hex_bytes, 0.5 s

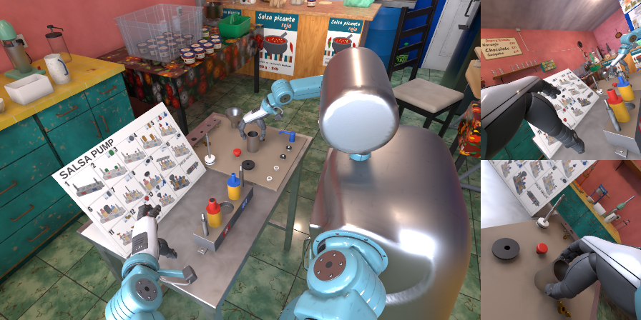R 30 657 946, 0 100 0, -98 0 22, 52, tips 15 13 124, 21 80 125, 4 81 125. L -197 555 415, 9 77 64, 40 56 -73, 96, tips 15 12 123, 21 -106 124, 4 -106 125. Base. Camera 730, -2 63 77, 100 3 0

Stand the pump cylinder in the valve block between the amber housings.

802800817800800800B5781A9317B07FA74B7D780A7AD7E7800800800800800800000800800800800800800800800800800800800
